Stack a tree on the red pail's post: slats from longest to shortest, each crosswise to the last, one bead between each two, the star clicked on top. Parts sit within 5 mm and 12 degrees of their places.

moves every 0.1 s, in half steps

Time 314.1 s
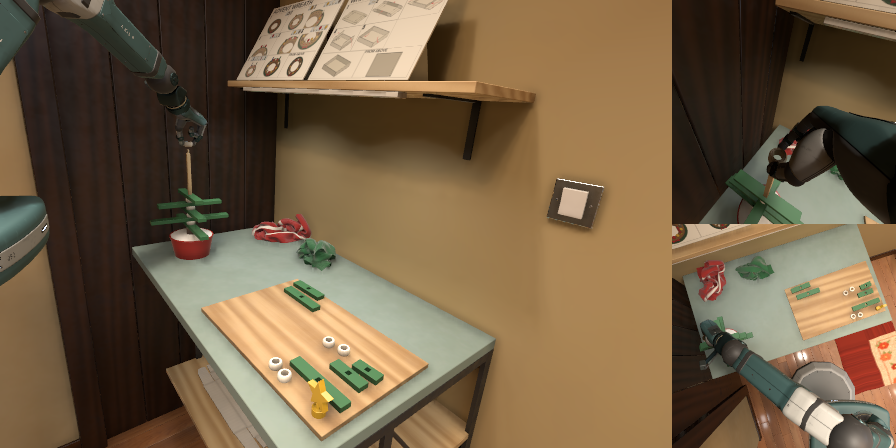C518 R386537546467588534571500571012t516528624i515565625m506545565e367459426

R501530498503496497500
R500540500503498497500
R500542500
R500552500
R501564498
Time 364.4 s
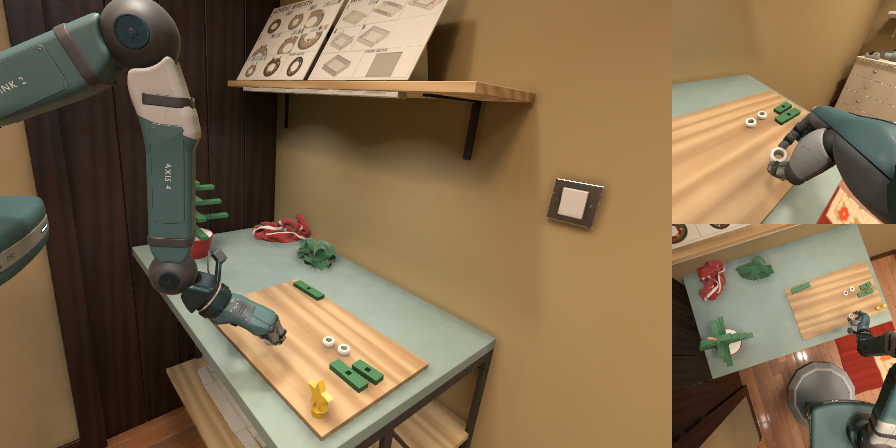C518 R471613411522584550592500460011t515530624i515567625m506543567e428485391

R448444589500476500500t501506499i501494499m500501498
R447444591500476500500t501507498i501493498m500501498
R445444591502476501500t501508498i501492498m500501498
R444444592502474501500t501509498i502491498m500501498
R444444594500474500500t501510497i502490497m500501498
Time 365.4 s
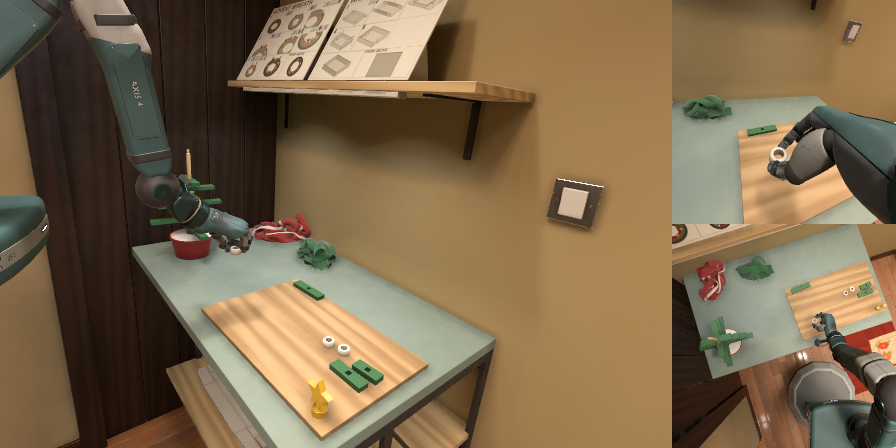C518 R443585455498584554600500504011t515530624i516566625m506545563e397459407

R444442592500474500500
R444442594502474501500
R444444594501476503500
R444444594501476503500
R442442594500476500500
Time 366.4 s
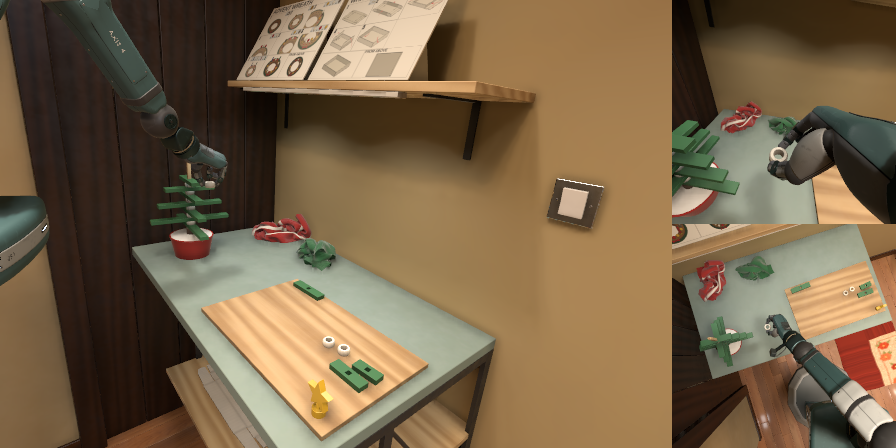C518 R415556500477584549591500542011t515530624i516566625m506545563e373450407

R442442592500482500500
R441444589502482501500
R441444589502484501500
R441444589500484500500
R443444590500484500500
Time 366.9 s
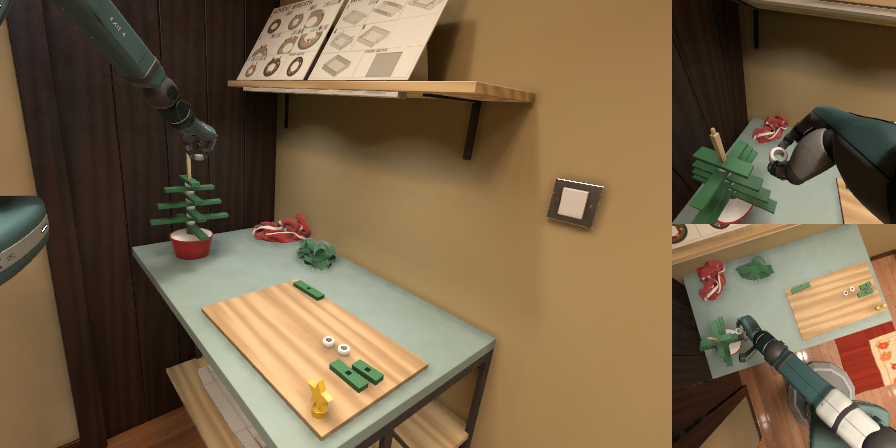C518 R401542523470584545583500556011t515530624i516566625m506545563e369451411

R442452592500484500500
R439466595502486501500
R441486589502486501500
R451504574502488501500
R467510549
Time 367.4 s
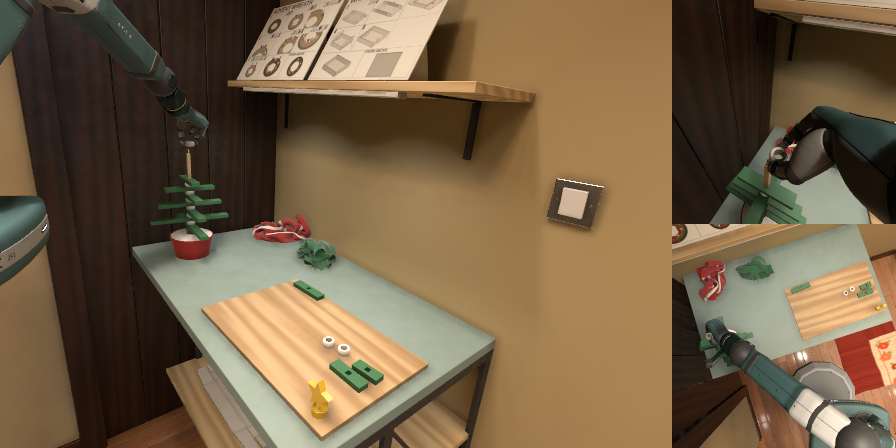C518 R387537544465584541576500565011t515530624i516566625m506545563e367457423

R483506522
R494500504t501509498i501491498
Rt501505499i501495499
Rt501504499i500496499m500499501
Rm500499502
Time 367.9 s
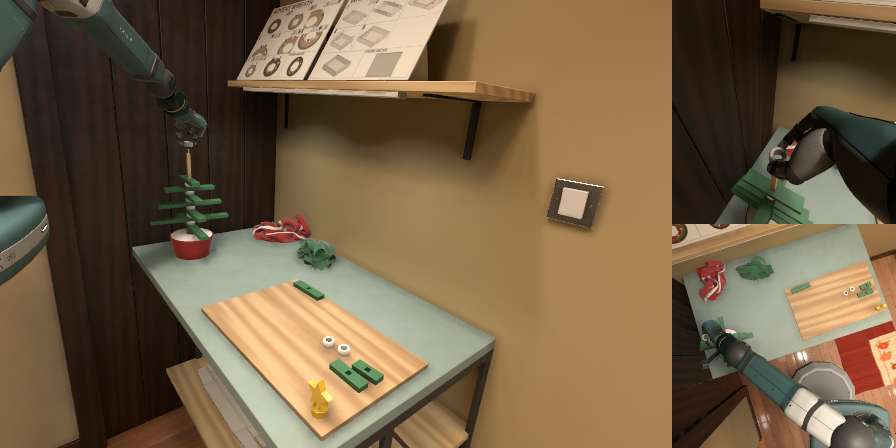C518 R386537546464584541576500565011t516530624i515566625m506545564e367458425

hold
hold
R499516497501498498500
R498532499
R498540499501498498500
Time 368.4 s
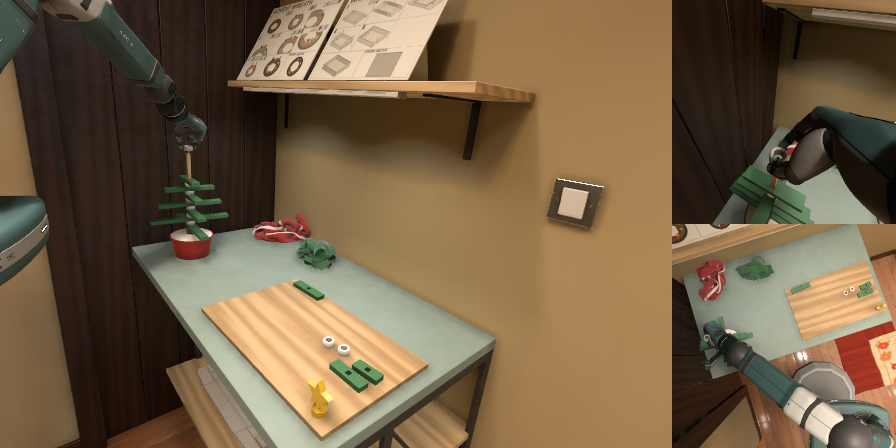C518 R386542546465584541575499566011t516530624i515567625m506544565e367459426

R500540500
R501546498
R501558498
R500570500
R500576500
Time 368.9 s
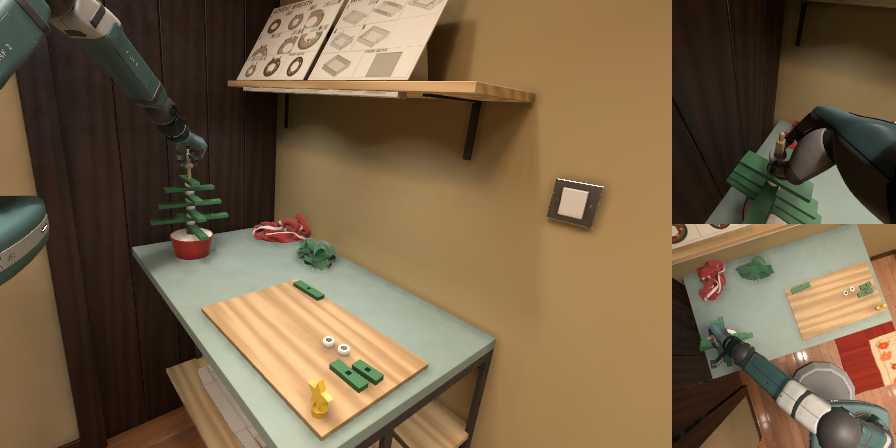C518 R386556546465584541575499566011t516529624i515567625m506544565e368463431

R500562500
R501542498
R501520498t499505499m500500501
hold
Ri501495499
Rt499506499i501494499
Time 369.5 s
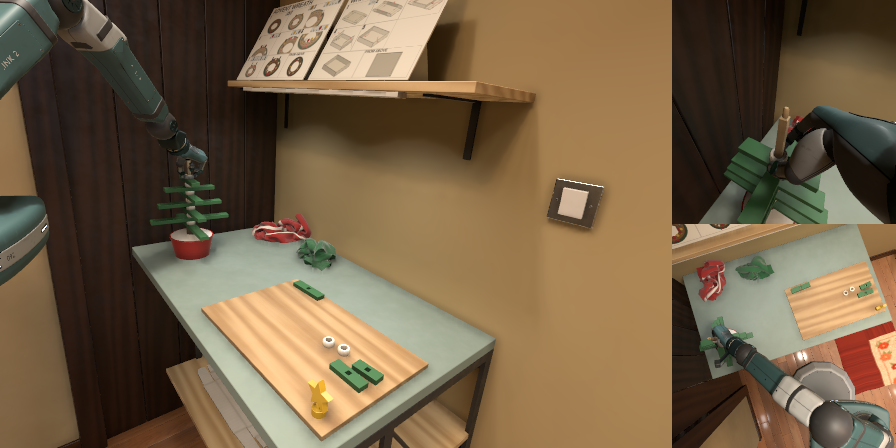C518 R386563545465584542575499566011t516530624i515567625m506544565e369467435

Rt500505499i501495499m500500499
Rt500502500i500498500m500500499
Rt500499500i500501500m500499500
Rt500497500i500503500m500500501
Rt500496500i500504500
hold
Rt500496500i500501500m500500502
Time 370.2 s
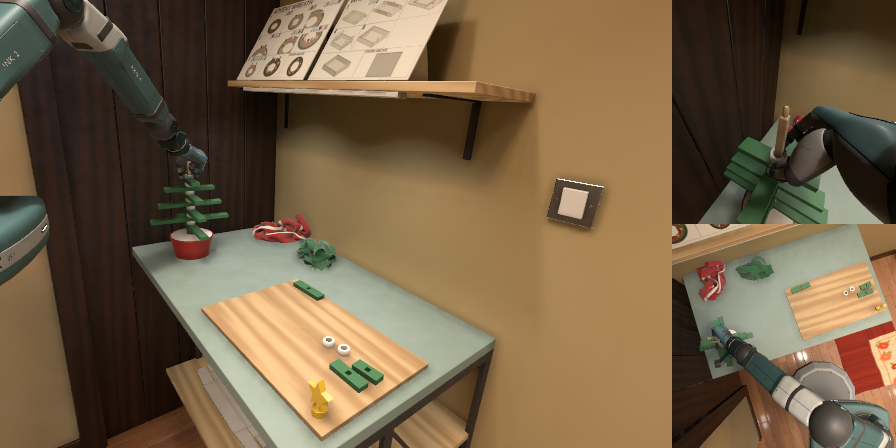C518 R386564545465584541575499566017t516526624i515571625m506544566e369467435

Rt500496500m500499505
Ri500501500m500500506
Rm500500506
Rm500500502
Rm500500502
Rm500500502
R503498497t500498500i500501500
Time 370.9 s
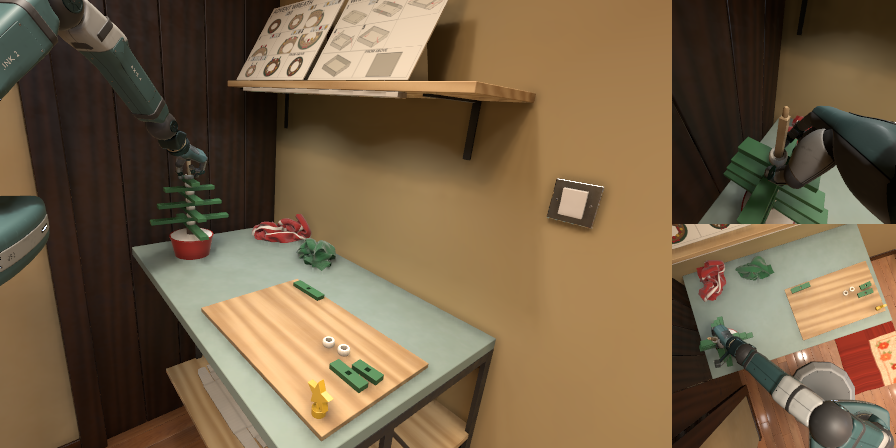C518 R386564545465584541575499566021t516522624i515572625m506543573e369467435

R515484482500504500500
R532470465499508502500
R553474449496510499500
R571492441493508495500
R584524440488506491500
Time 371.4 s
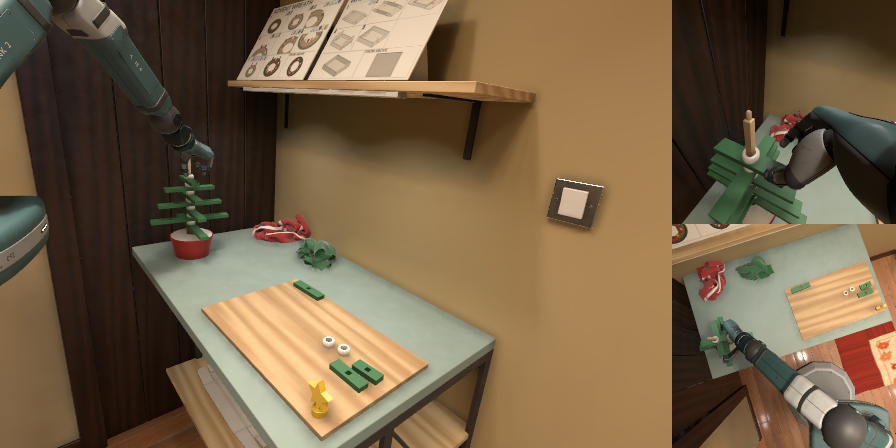C518 R396560536468585542579499562023t515520624i515573625m506543574e372462428

R594550441485504490500
R598562443483504489500
R601564441483502489500
R601562440483502487500
R601564440483500487500
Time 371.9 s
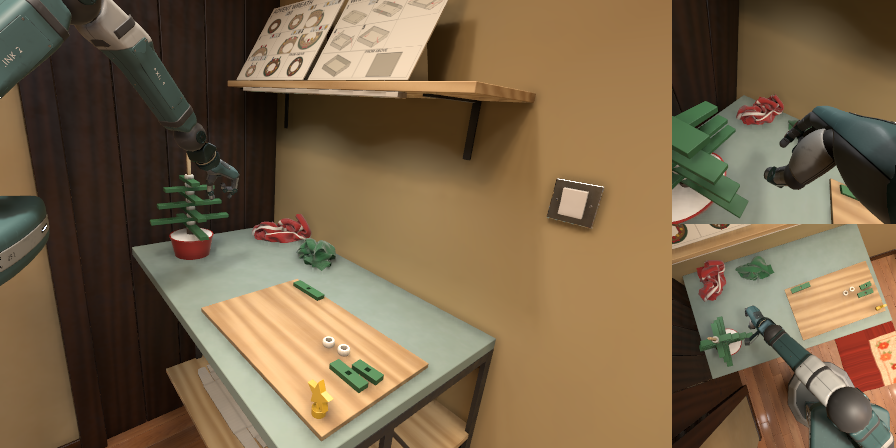C518 R420574521477593530580500560023t515520624i515573625m506543574e382466429

R601564440483500487500
R601564440483498487500
R602562438486498486500
R602562438486496486500
R601564440483496487500
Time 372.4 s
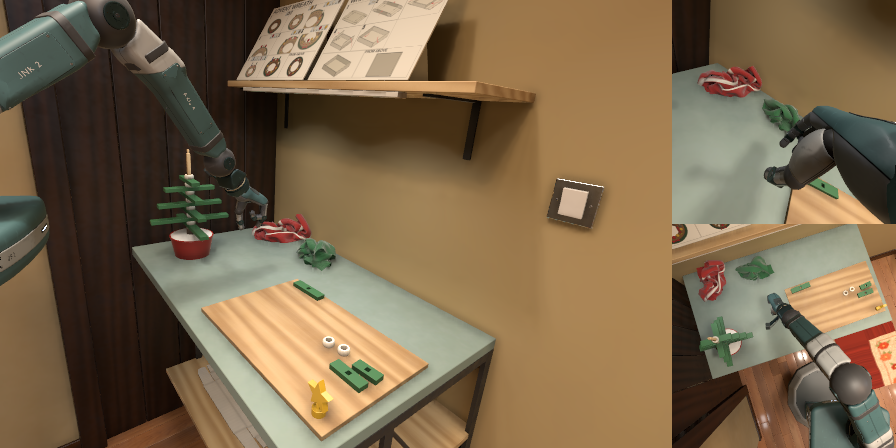C518 R445591506488598517579500561023t515520624i515573625m506543574e396474430

R601564440483494487500
R601564440486494486500
R601564440486494486500
R600564439486494486500
R596560442486492486500
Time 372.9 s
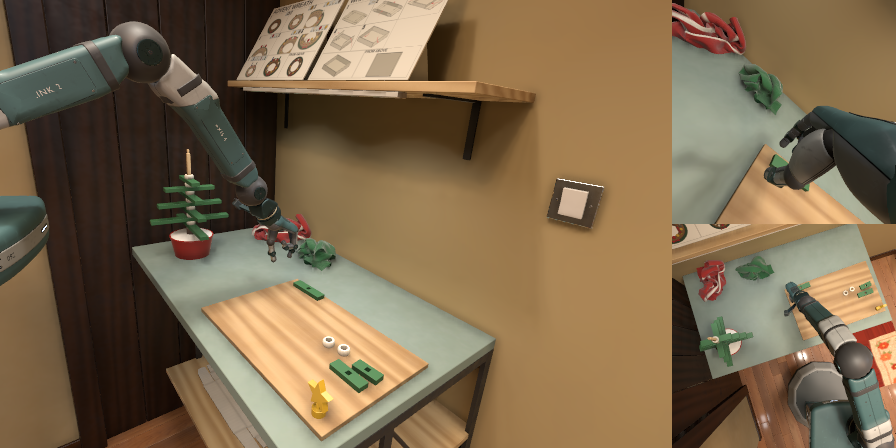C518 R471608491498600502576500565023t515520624i515573625m506543574e411488428

R578550450489494489500
R559536462492494493500
R531518480496496494500
R512506490
R501500496
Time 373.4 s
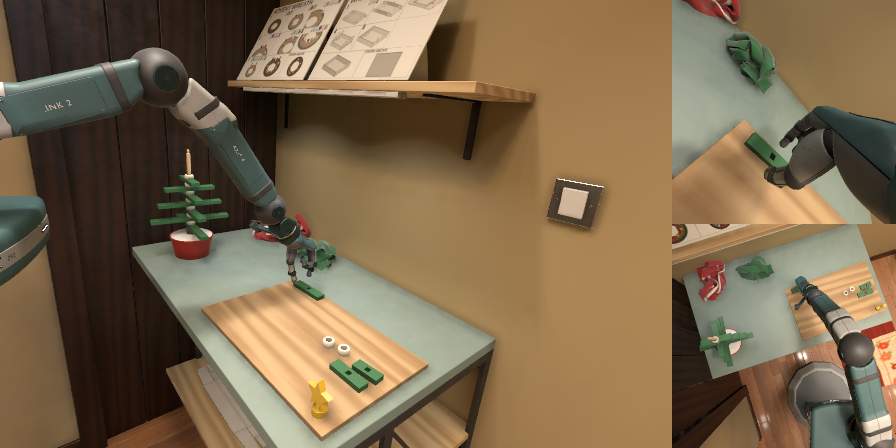C518 R483616483504600496573500568023t515520624i515573625m506543574e418496426

hold
hold
R500500500
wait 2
R514512507500502500500
R529524513
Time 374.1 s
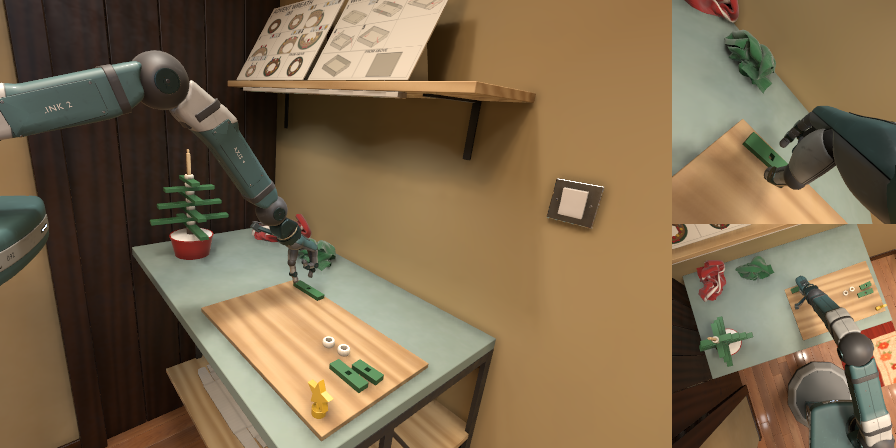C518 R485617483504600496573500568023t515520624i515573625m506543574e418498426

R528532510500502500500
R517534506
R506534502
R502530501
R500520500
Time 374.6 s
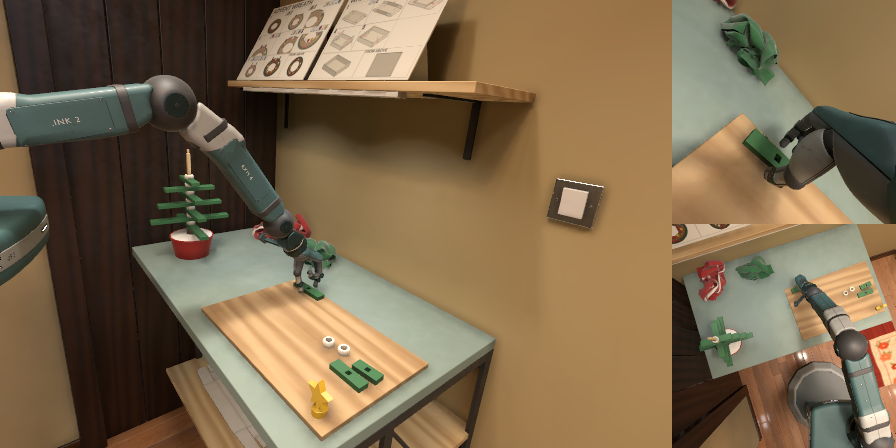C518 R488625485504600496574500568023t515520624i515573625m506543574e421507428

hold
hold
hold
Rt500505500i500496500
hold
Rt500505500
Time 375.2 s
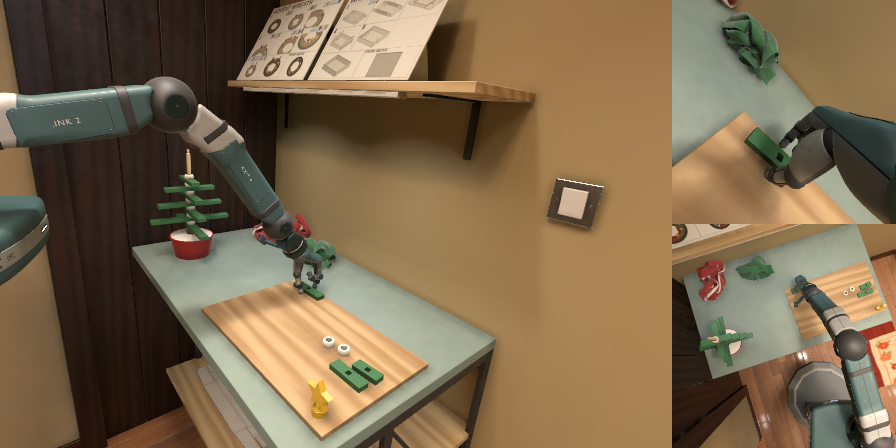C518 R488626485504600496574500568019t515523624i516571625m506543574e421508428

Rt500505500i500496500
Rt500505500i500496500
Ri500496500
Rt500505500i500496500
Rt500503500i500496500
Rt500504499i500497499
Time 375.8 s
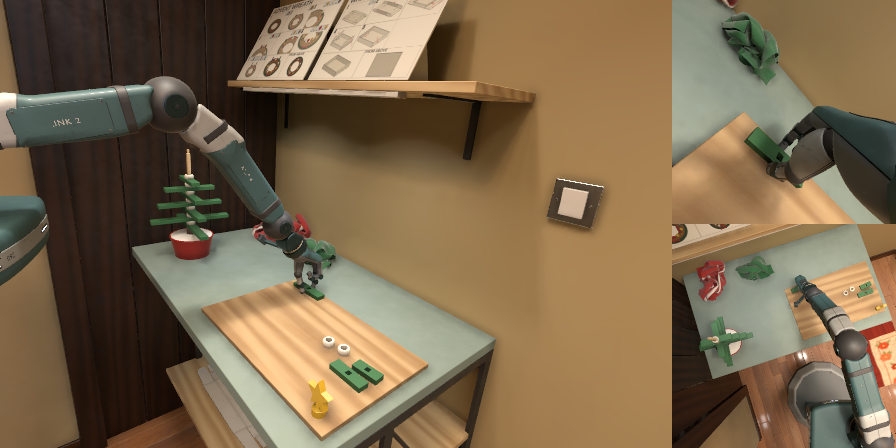C518 R488625485504600496574500568012t515528625i515565625m506543574e421508428

Rt500508498i500493498m500500497
Rt501512496i501489496
Ri501490497m500500497
Rt501513497i502489497m500500497
R500500500495492496500m500500497
R499500502491482490500m500500497
R497502503488476487500m500500497
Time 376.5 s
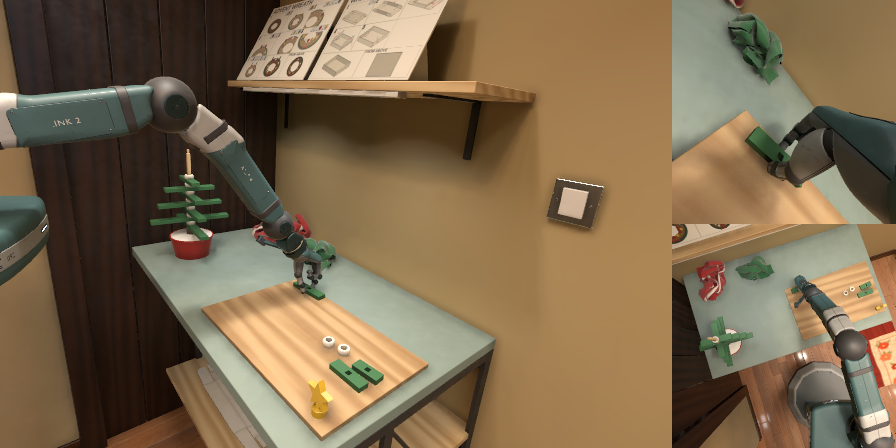C518 R488626485507600493570500572010t515529624i516565625m506544569e421508428

R497502503487472484500
R496502500485470482500m500500497
R496502500486470480500
R496504500488472481500t500511497m500500497
R496504500489472479500
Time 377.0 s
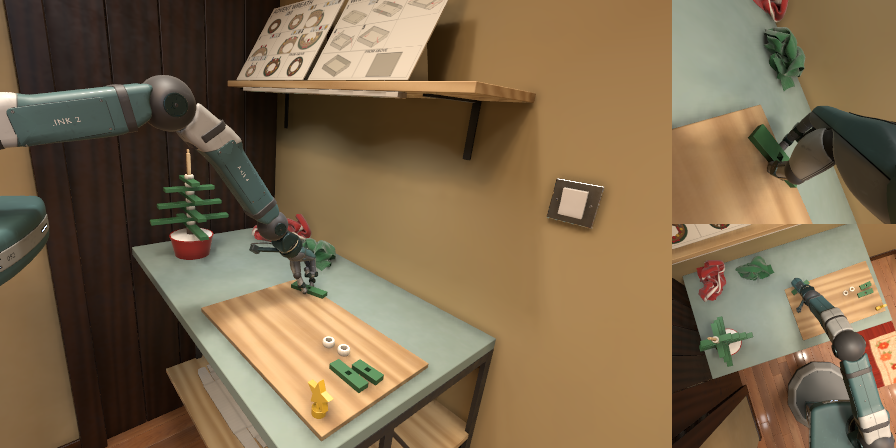C518 R488625485525596486549500587010t516529624i516565625m506544565e420507429

R496504500489472477500
R496504500489472477500m500501499
R494504498490474475500
R494504498493476474500
R494504498493476472500
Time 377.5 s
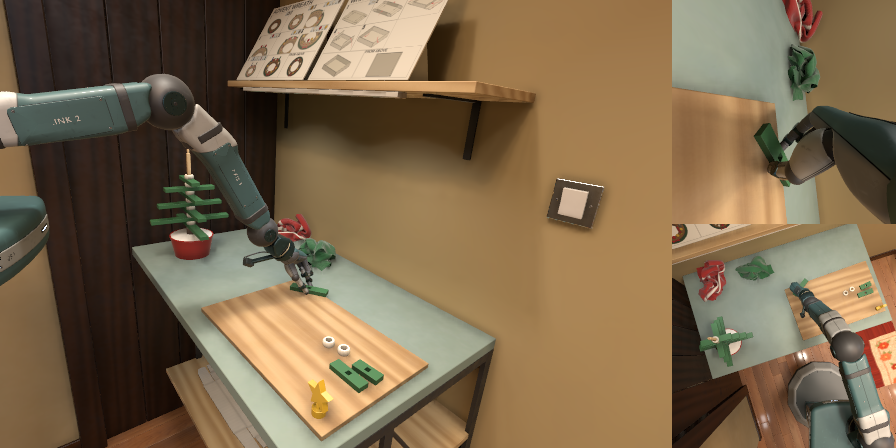C518 R488626485548586486528500596011t515529624i516565625m506545563e419506430

R494504500493476472500
R494504498494478470500
R494504498495480468500
R497506497497482467500
R497504497497484467500
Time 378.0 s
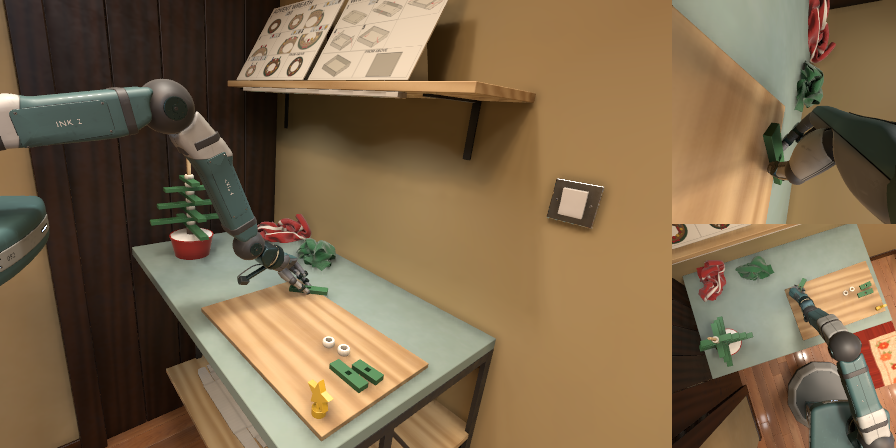C518 R487626485572569494509500600011t515529624i516565625m506545563e418509432

R497506497498486471500
R496504499499490478500
R498502499500494487500
R500500500500498494500
R501500498
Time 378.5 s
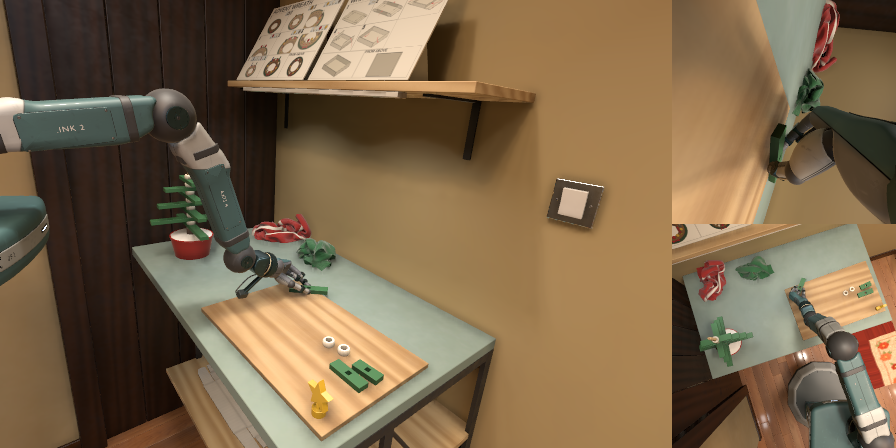C518 R487626485582557499502500600011t515529624i516565625m506545563e418513432

hold
R500496500
R497470501
R492444505499498502500
R470426517499494502500
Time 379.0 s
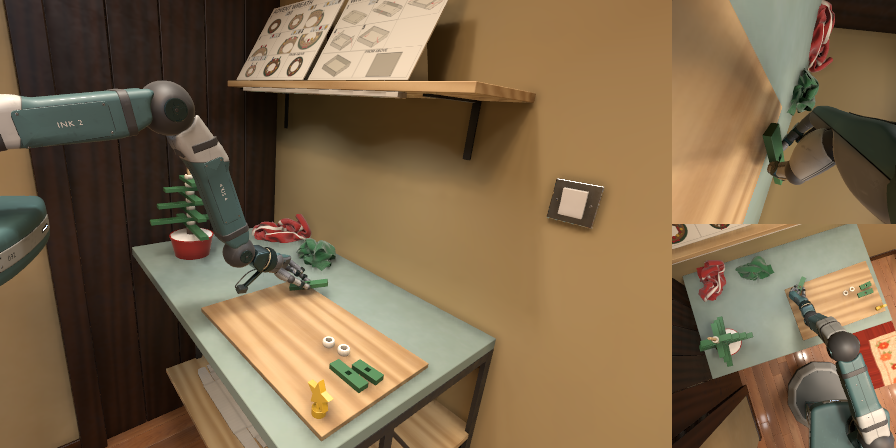C518 R486621485582557499501500600011t515529624i516565625m506545563e417507432

R448424530499490502500
R432426541501488503500t502512497
R425428542500488504500
R422428544500486504500
R424430544499486504500
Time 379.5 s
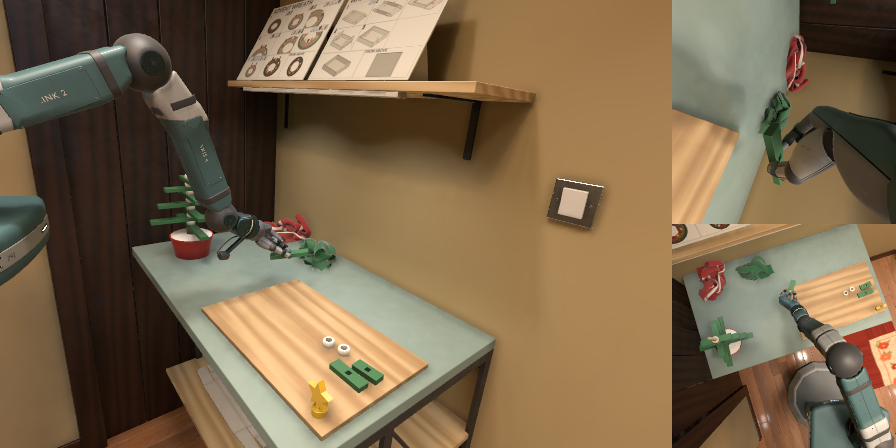C518 R469602495581559508491500600011t515529624i516565625m506545563e406489433

R423430546499486504500
R421430545499486504500
R421430545499486504500
R421430545499486504500
R423428546500486504500
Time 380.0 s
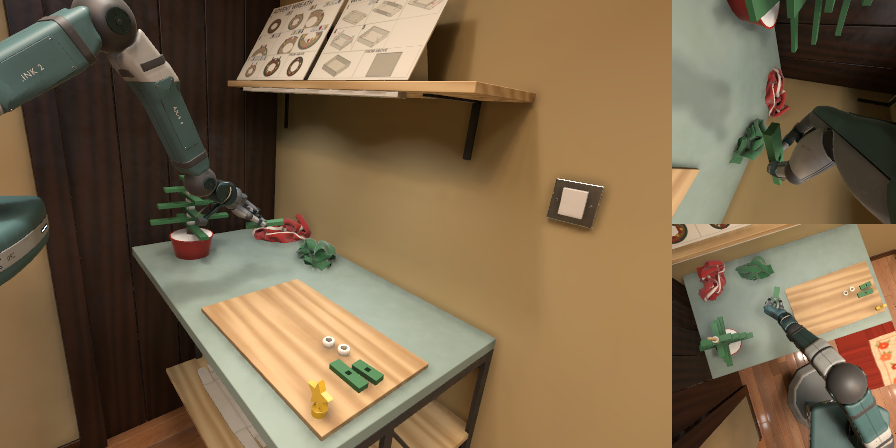C518 R450584507577561517478500598011t515529624i516565625m506545563e392474431

R421428545500486504500
R421428545499484504500
R421430545499484504500
R421430547499484504500
R421430547499486504500
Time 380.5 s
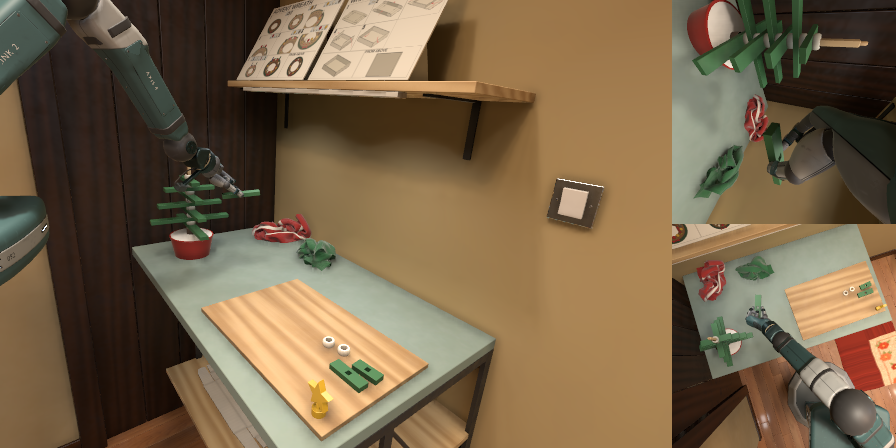C518 R432568517573564525467500594011t515529624i516565625m506545563e379463426

R421428547499486504500
R421428545499486504500
R419430545499486504500
R419430545499486504500
R419430547499486504500
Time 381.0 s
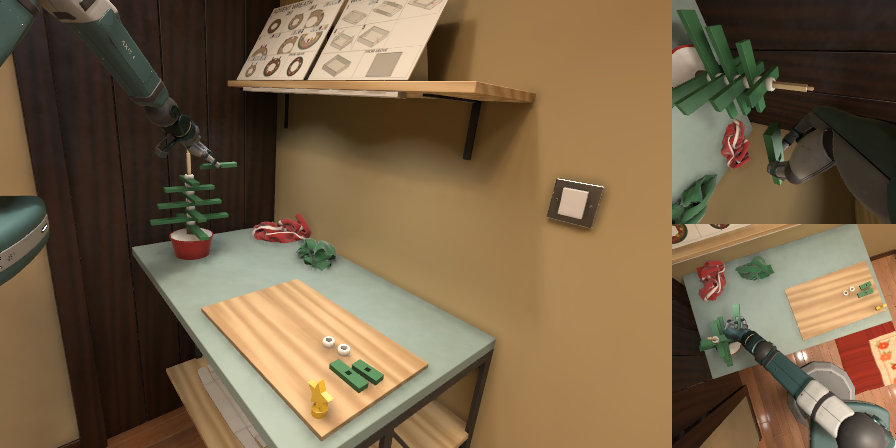C518 R410548530567566534454500589011t516529624i516565625m506545563e370456421

R419432547499486502500
R414446549499484502500
R410464552499484502500
R419488547499486502500
R435504538499488502500
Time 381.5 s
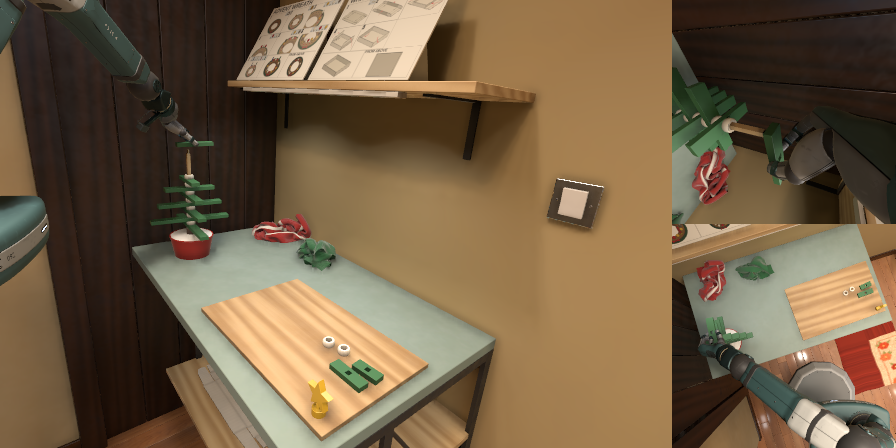C518 R389537543561568542443500582011t516529624i516565625m506545563e363456422

R460508521
hold
hold
hold
hold
hold
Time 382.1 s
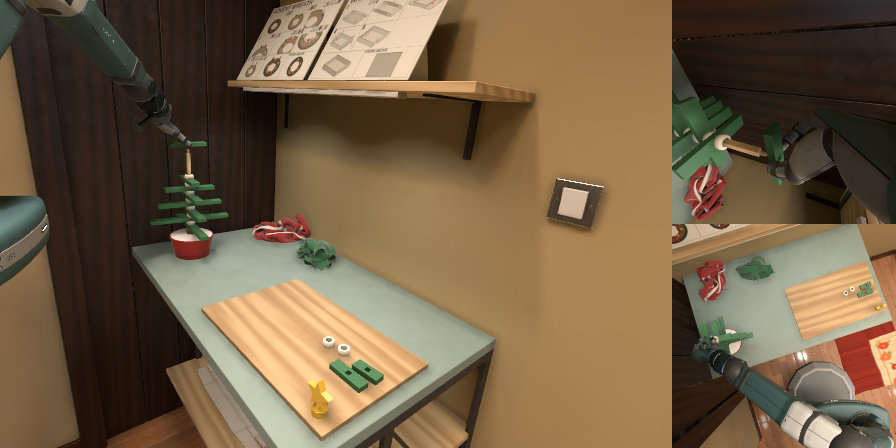C518 R384538546559568543441500580011t516529624i516565625m506545563e362457424

hold
R501512498497500501500
R501524498494500500500
R500534500494500500500
R500536500
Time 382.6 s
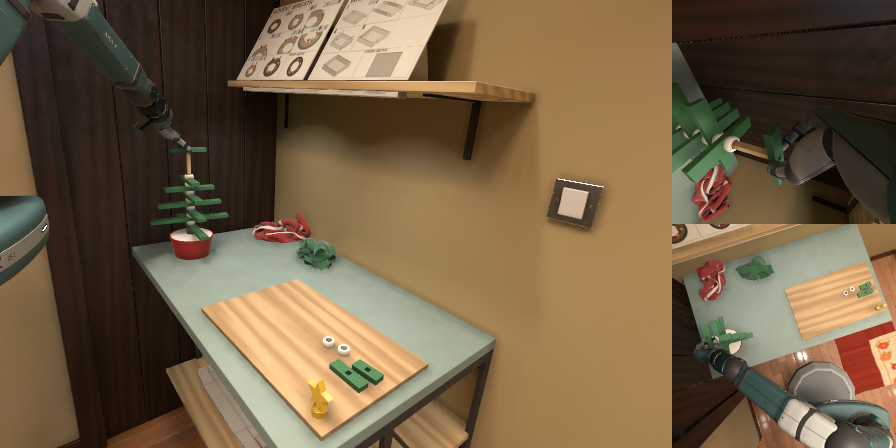C518 R384543545559570541440503580011t516529624i516565625m506545563e362459426

R500542500
R500548500
R500558500
R499566497
R499556497
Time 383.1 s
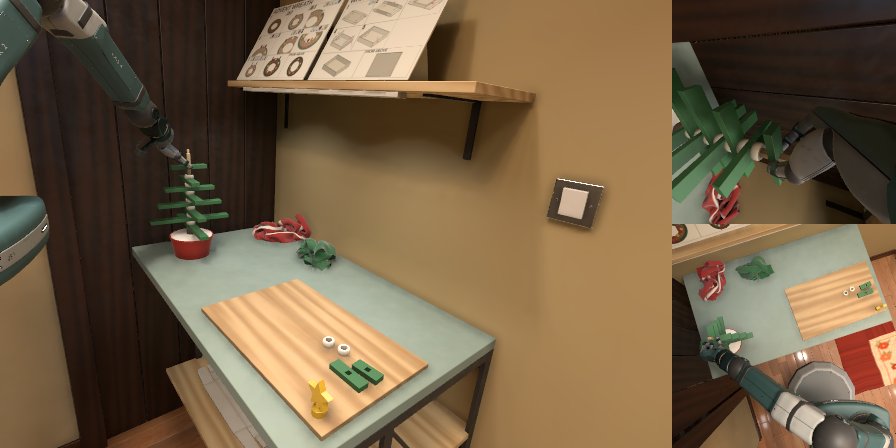C518 R384557545559570541440503580011t516529624i516565625m506545563e363463432

R500538500
R500518500
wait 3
Rt500509498i501491498
Rt500503499i500497499
Rt500499500i500501500
Rt500497500i500503500
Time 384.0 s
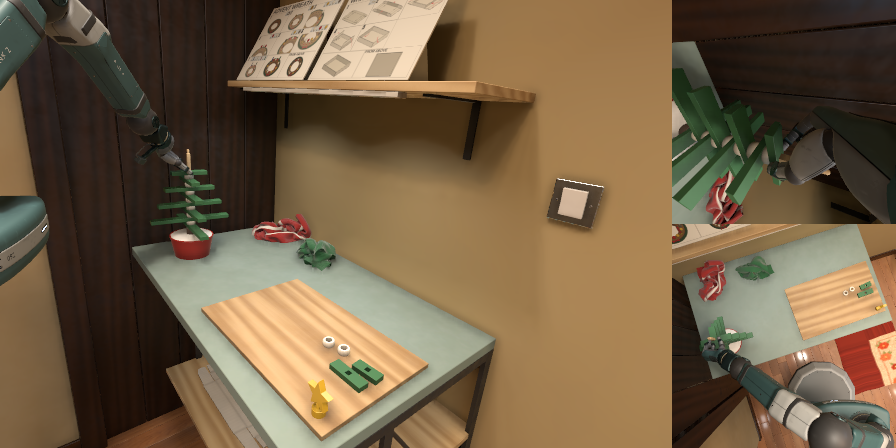C518 R384560545559570541440503580012t515528625i515566625m506545563e363465434

Rt501495500i501505500
Rt500493500i500506500m500499505
Rt500495500i500503500m500500506
Rt500498500m500500506
Rm500500506
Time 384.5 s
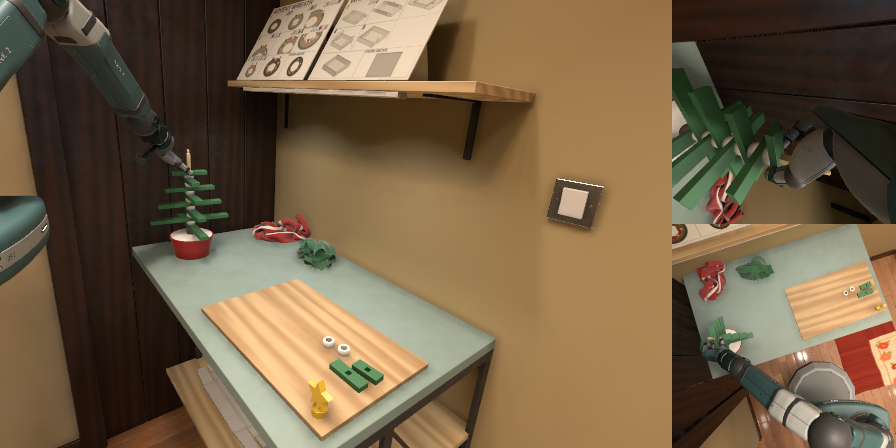C518 R384560545559570541440503580021t515522625i515572625m506544569e363465434

Rm500499505
Rm500500502
Rm500500502
hold
R497496497t500499500i500502500
R482476485502498501500
R471456470501498503500
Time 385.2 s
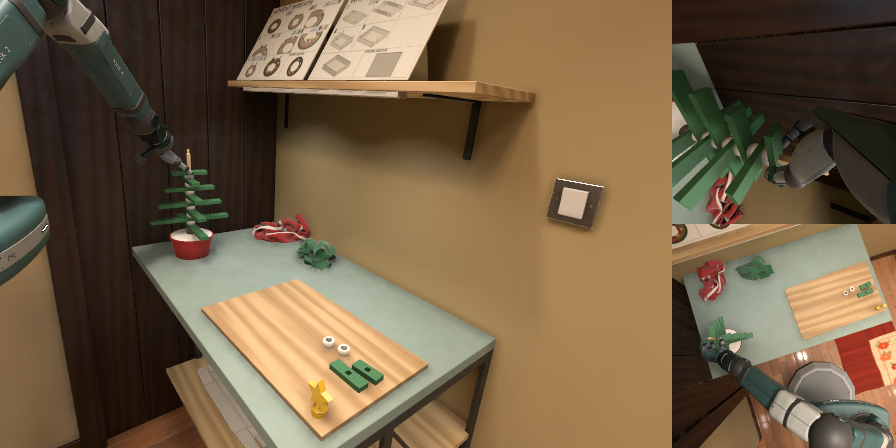C518 R383559544558570542440502580022t515521625i515573625m506544574e363464432

R479452447500502506500t500499500
R503466429496510511500
R545500419492520516500
R580530417489530519500
R597546417488536521500
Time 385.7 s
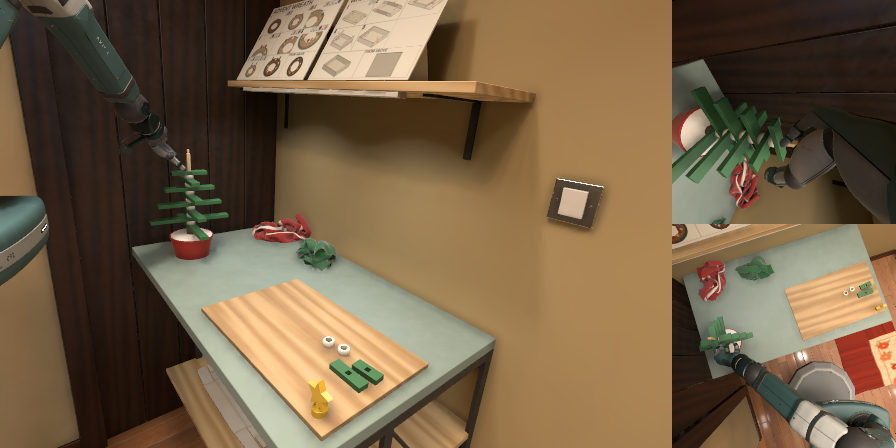C518 R387555527555577532450500587023t515521625i515573625m506544574e364455420

R602548416490538522500
R602546414492540521500
R605548413492544522500
R607548414494546523500
R607548414496548522500
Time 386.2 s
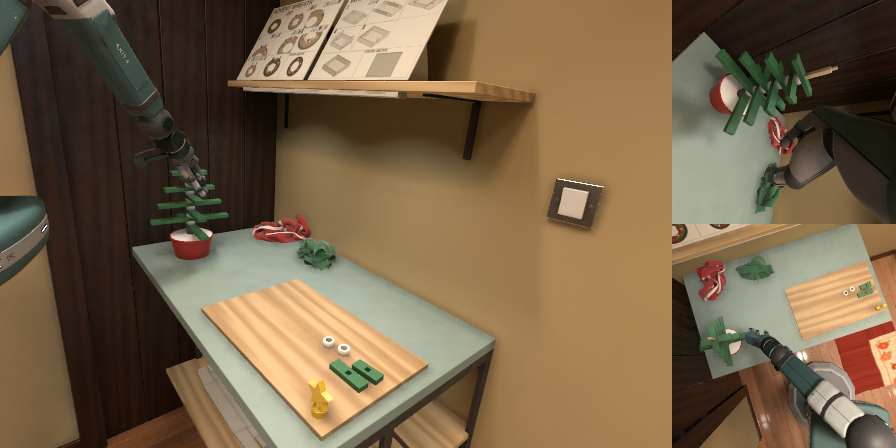C518 R412568504546589507485500599023t515521625i515573625m506544574e373455417

R605546413499550521500
R604546411501550522500
R603546412502552522500
R602546414503552520500
R602546416506552519500
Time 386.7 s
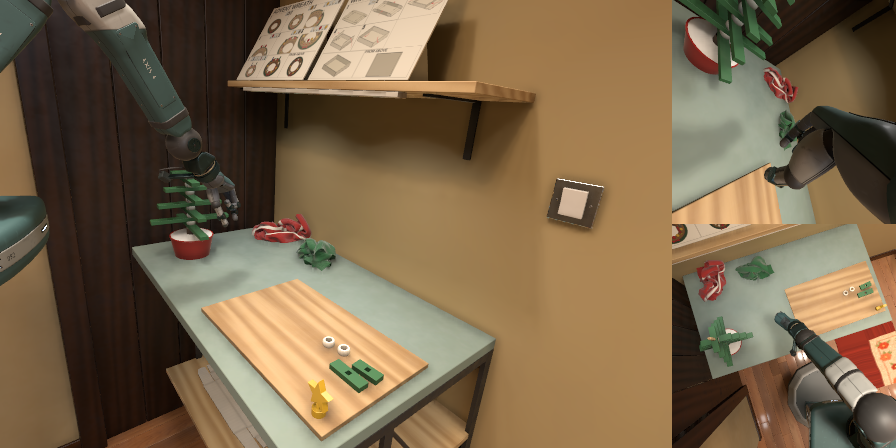C518 R436580483527596492529500596023t515521625i515573625m506544574e385458416

R597544417508552518500
R595544416510554519500
R595542416511552517500
R595542416512552515500
R593542417514552514500
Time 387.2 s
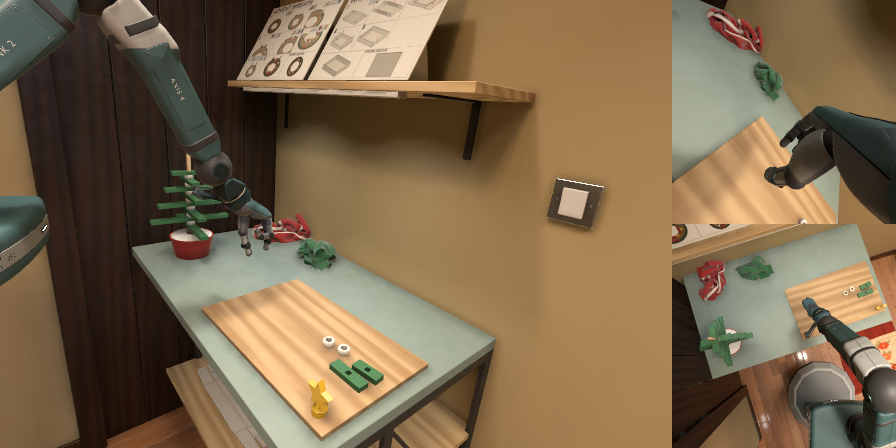C518 R458591463507600493569500573023t515521625i515573625m506544574e400464412

R592542415515552512500
R592544415515552510500
R592544413518552509500
R592544413519552507500
R594546409519552505500
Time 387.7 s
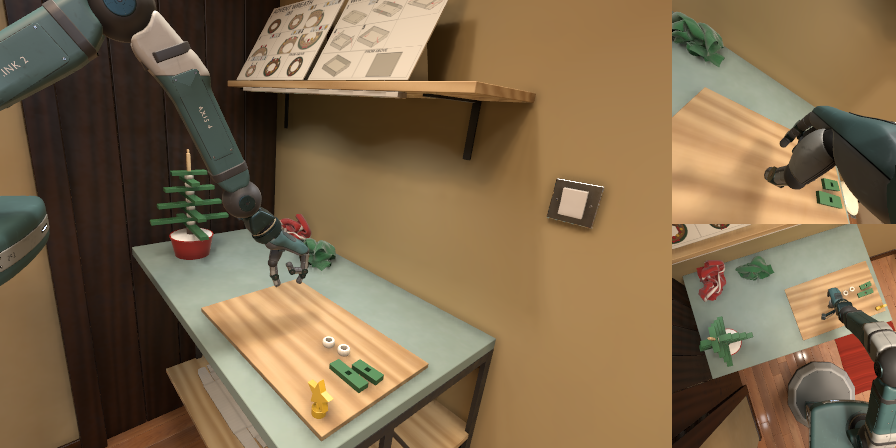C518 R479602443497600507594501534023t515521625i515573625m506544574e415474406

R594548407520552503500
R595548405523552502500
R594548407522550499500
R579540420518540496500
R559530439514530497500
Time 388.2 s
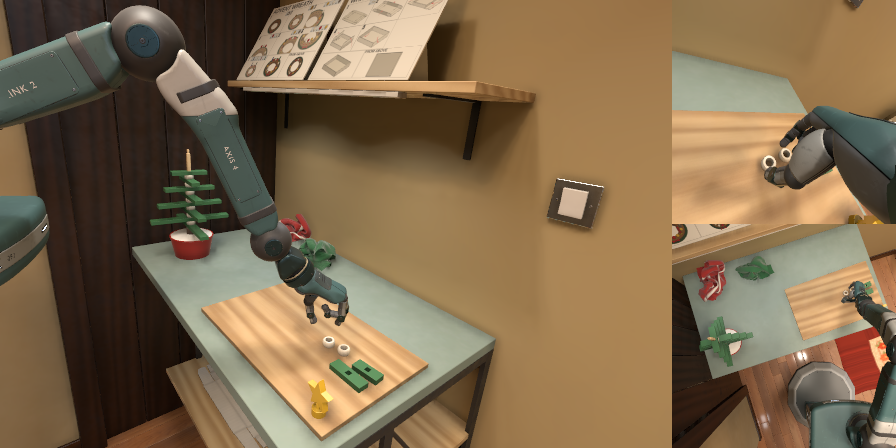C518 R502613422501597526600501492023t515521625i515573625m506544574e428488396

R533516463
R513506483503506499500
hold
hold
hold
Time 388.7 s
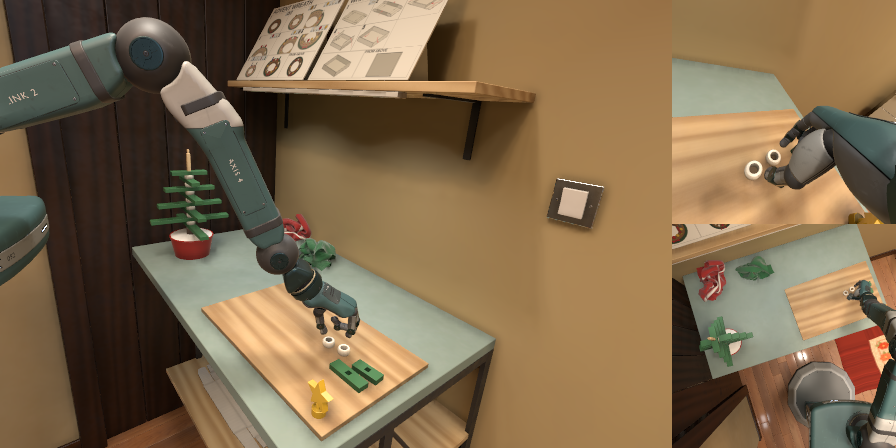C518 R506615418504596529599500485023t515521625i515573625m506544574e430491393

hold
hold
R518512498
R531524497500502500500
R529534498
R515534499
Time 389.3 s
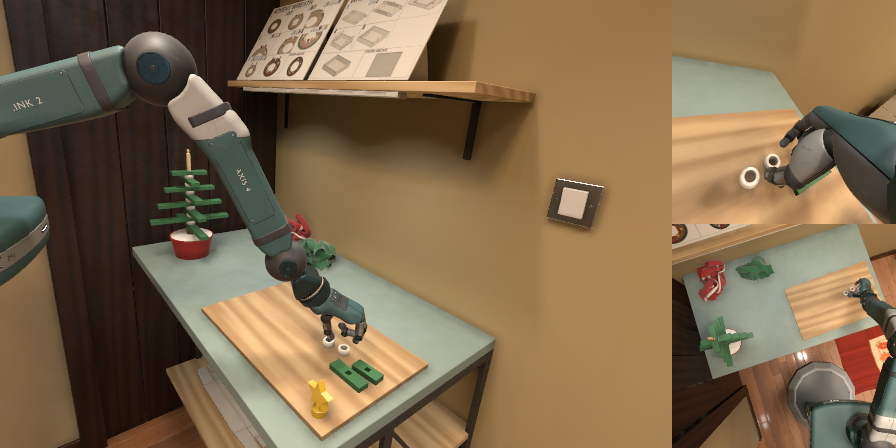C518 R510620417504596529599501484023t515521625i515573625m506544574e433496393

R504532500
R503530499
R501520498
hold
hold
